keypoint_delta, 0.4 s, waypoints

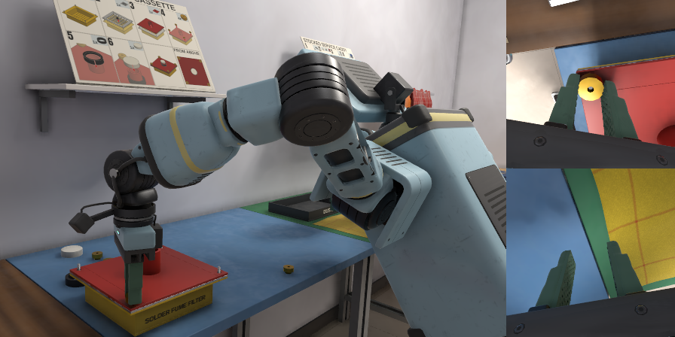R 294 320 1349, 1 100 0, 73 -1 68, 35. L -189 319 662, -1 100 -1, -44 0 90, 24. Base. Camera 410, 1 15 99, 100 -4 0

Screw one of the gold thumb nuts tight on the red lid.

R500500500 L500500500513500479486500520 B500500500
